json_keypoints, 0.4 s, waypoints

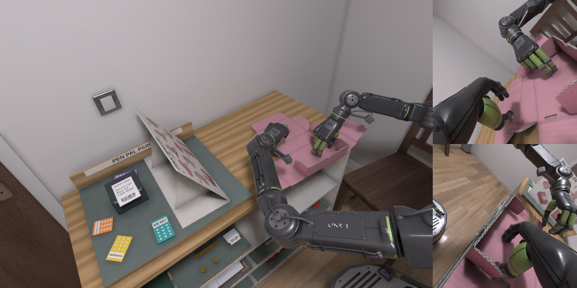R 516 -44 17, 6 1 -100, -7 100 1, 55, tips 16 12 124, 23 82 125, 6 82 125, -10 40 66, -21 39 59. L 620 105 79, 37 -39 -84, -20 85 -48, 31, tips 16 -28 123, 23 -74 125, 6 -74 125, -10 -40 66, -22 -39 59. Base. Camera 29 669 785, 68 -32 -66, -51 -85 -12
{"right": {"points": [508.0, -45.5, 137.2, 518.4, -81.3, 17.2, 513.2, -6.6, 17.8], "thumb": [16.0, 12.0, 124.1], "index": [23.4, 82.2, 125.2], "middle": [5.9, 81.5, 125.5], "ring": [-9.7, 40.2, 66.2], "little": [-21.1, 39.1, 59.3]}, "left": {"points": [575.9, 151.5, 179.8, 614.8, 126.4, 66.1, 625.2, 82.6, 91.0], "thumb": [16.0, -27.5, 123.1], "index": [23.4, -73.7, 125.2], "middle": [6.0, -74.3, 125.1], "ring": [-9.8, -40.1, 65.9], "little": [-21.5, -39.5, 59.2]}, "base": [0.0, 0.0, 0.000]}

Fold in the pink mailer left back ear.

{"right": {"points": [507.9, -45.3, 124.9, 518.0, -85.0, 5.2, 512.3, -5.1, 5.0], "thumb": [13.2, 11.3, 125.0], "index": [24.5, 89.9, 125.4], "ring": [-9.8, 40.9, 65.3], "little": [-21.6, 39.2, 58.8]}, "left": {"points": [577.8, 152.7, 175.9, 615.9, 129.5, 60.7, 627.9, 79.6, 89.8], "thumb": [15.8, -20.5, 124.5], "index": [23.4, -73.8, 125.2], "middle": [6.0, -74.4, 125.2], "ring": [-9.8, -40.3, 65.6], "little": [-21.2, -39.6, 58.9]}, "base": [0.0, -0.1, 0.000]}
